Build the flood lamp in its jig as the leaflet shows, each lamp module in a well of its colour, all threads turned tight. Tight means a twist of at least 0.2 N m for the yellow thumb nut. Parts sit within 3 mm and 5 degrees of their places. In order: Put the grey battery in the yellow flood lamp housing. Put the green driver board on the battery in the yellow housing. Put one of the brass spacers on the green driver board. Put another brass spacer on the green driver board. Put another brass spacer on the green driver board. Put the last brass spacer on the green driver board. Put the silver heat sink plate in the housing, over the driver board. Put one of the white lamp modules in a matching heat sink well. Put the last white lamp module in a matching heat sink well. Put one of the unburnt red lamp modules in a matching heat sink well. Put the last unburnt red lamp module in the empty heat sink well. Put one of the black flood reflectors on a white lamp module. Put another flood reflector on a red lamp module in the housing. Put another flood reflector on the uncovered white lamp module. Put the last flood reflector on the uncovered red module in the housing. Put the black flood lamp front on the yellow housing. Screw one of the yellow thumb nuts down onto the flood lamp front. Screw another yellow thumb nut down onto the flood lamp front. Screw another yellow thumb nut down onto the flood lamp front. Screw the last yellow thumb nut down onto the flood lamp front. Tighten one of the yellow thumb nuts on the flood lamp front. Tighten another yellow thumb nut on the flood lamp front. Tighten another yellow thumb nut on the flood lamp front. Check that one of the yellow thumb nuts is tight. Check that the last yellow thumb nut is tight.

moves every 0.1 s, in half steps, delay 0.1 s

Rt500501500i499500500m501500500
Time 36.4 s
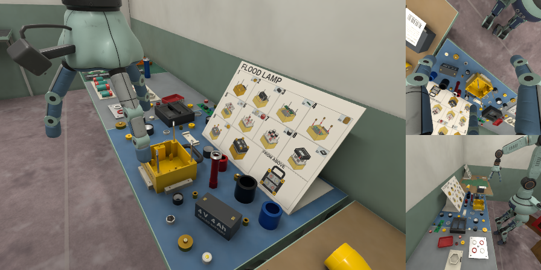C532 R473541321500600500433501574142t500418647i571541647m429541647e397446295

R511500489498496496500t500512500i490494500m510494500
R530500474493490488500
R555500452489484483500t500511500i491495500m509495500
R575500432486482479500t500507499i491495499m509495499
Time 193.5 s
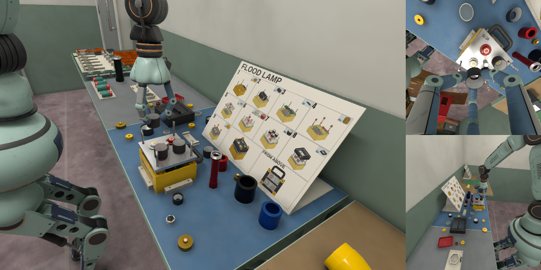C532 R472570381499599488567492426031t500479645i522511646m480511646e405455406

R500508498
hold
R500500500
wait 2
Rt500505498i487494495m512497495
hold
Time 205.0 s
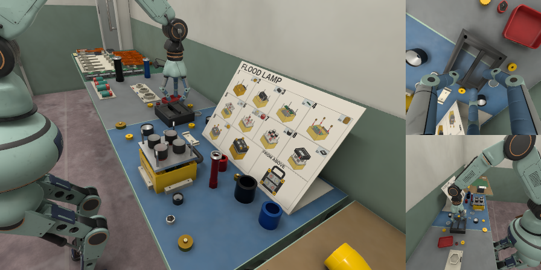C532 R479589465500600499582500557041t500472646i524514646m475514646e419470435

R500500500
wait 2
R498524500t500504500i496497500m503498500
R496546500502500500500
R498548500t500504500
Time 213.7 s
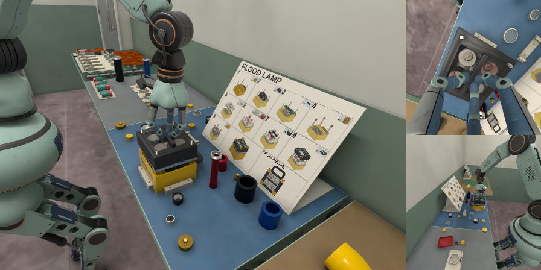C532 R483579377494600499586506551008t500483647i509506645m495506646e420465400

R500496500t500489499i513507501m482508500
R496480502t500495500i509505502m487505501
R491464509
R474464526500498498500t500502500
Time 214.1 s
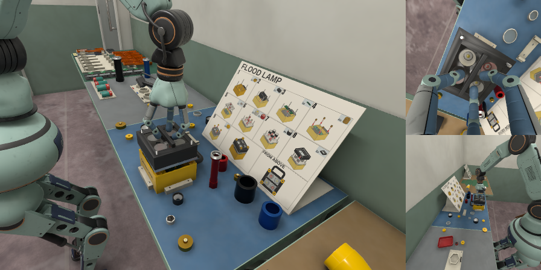C532 R483577377494600499586506551034t500473646i520512645m480513646e419464400

R455472545500496498500t500502500
R435476565502494498500
R421478578502494498500
R420484580500494498500
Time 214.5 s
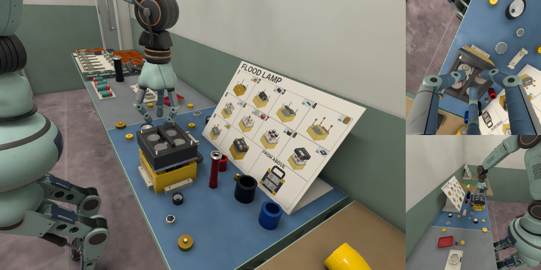C532 R474570387496600500584504554034t500475647i521512646m478513647e408457405

R421496578500494500500
R427524570502494500500
R434554563502494498500
R442582558502494498500
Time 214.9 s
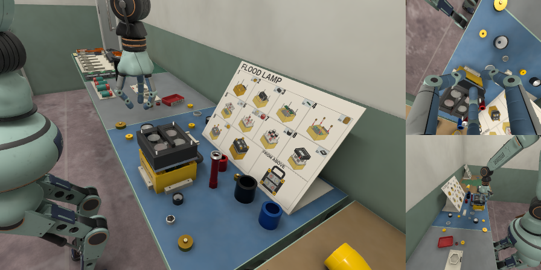C532 R457570404498600499582502557034t500476647i521512646m478513647e393450412

R452594550502494500500
R457596541502494500500
R464590535502496498500
R474574524
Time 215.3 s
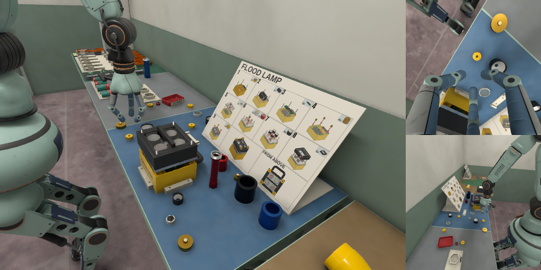C532 R446590415499600500579501561034t500476647i521512646m478513647e400453415

R485550513
R494526504
R498508500500498500500
hold
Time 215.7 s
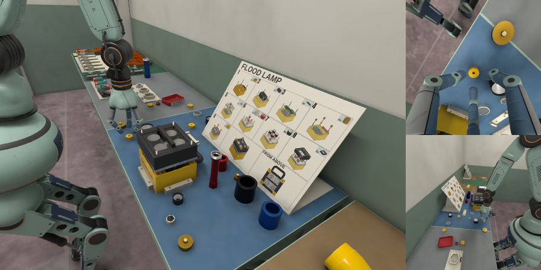C532 R442602419500600500579500562034t500476647i521512646m478513647e409459418

hold
hold
R500516502
R500532502500500498500
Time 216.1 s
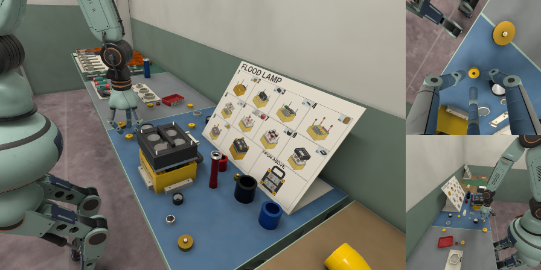C532 R442602419500600500578500562034t500476647i521512646m478513647e409459418

R500536502
R500528500
R500516500
hold
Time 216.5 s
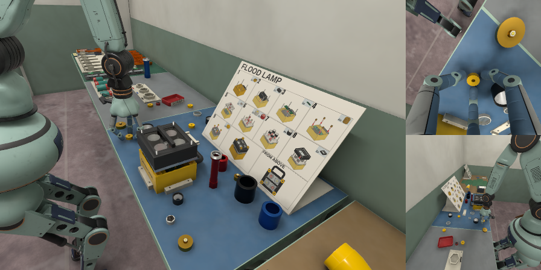C532 R442609419500600500578500562034t500476647i521512646m478513647e416463419

hold
hold
Rt500505500i496498500m505497500
hold
Rt500505500i496498500
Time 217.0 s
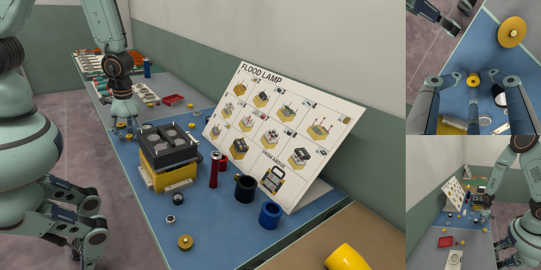C532 R442609419500600500578500562030t500478647i520512647m480512647e416463419

Rt500505500i496498500m505497500
Rt500504500i496498500
Rt500501499i499499499m502499499
Rt500505497i493496496m507496496
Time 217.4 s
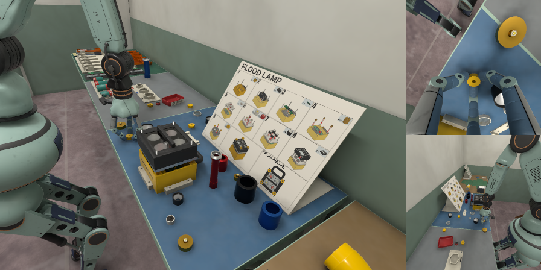C532 R442609419500600500578500562022t500482647i517510647m484510647e416463419

Rt500510495i487493493m513492492
Rt500513494i484491492m516491491
hold
R500488498
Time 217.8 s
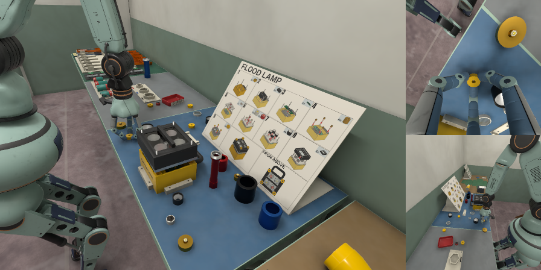C532 R442609419500600500578500562019t500483646i516509646m485509646e416463419

R502468498
R505448492500484500500
R511432481500456500500i485492492m514491492
R516424473500434500500
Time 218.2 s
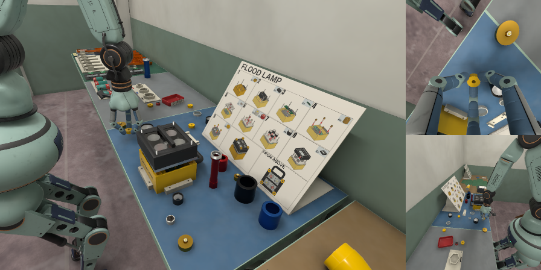C532 R443601418500600500572500569019t500483646i516509646m485509646e410459418

R520418468500424500500
R522418466500418500500
R523420464500414500500
R527422460500412500500
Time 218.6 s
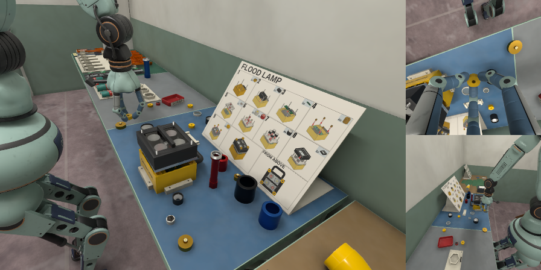C532 R447583411501600501521499598019t500483646i515509646m485509646e396451414

R529426454498414500500
R532442449498418500500
R536466443500422500500
R541490437500434500500
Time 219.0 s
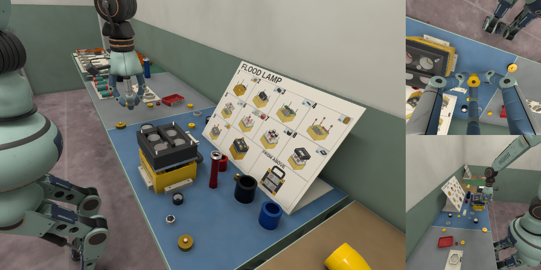C532 R453568400500600501459500591019t500483646i515509646m485509646e388449411

R547504430498454500500
R541508435498476498500
R532508446
R521506464500498500500
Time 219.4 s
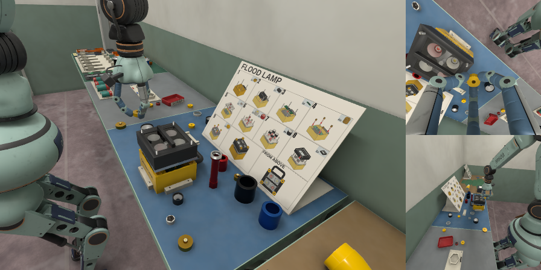C532 R462569386500600501435500576019t500483646i515509646m485509646e397451407

hold
hold
R498500502498500498500
R500500500
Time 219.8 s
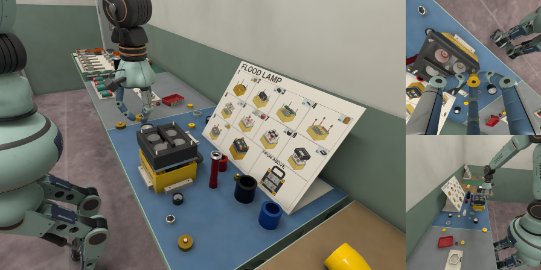C532 R464569383500600501434499575019t500483646i515509646m485509646e400453405

hold
hold
hold
R500512502498500500500
R500526502
